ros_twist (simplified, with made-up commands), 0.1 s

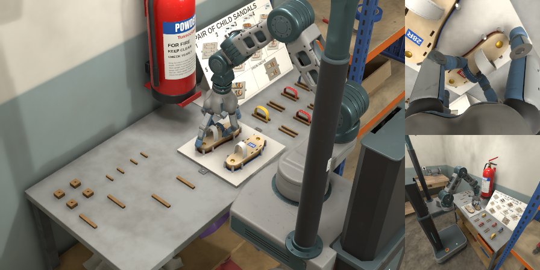R 460 -132 56, 4 1 -100, 100 0 4, 36, tips 0 -28 155, 98 0 156, 0 27 157, -98 0 156. Base. Camera -504 1022 1263, 52 -58 -63, -74 -67 0

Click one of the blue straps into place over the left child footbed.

twist: {linear: {x: 0.000, y: -0.001, z: 0.039}, angular: {x: 0.00, y: 0.00, z: 0.00}}
gripper: {position: 0.021}
thumb: {thumb_x: 0.000, thumb_y: 0.000, thumb_z: 0.000}
index: {index_x: 0.000, index_y: 0.000, index_z: 0.000}
middle: {middle_x: 0.000, middle_y: 0.000, middle_z: 0.000}
ring: {ring_x: 0.000, ring_y: 0.000, ring_z: 0.000}
cmd_vel: {linear: {x: 0.000, y: 0.000}, angular: {z: 0.00}}
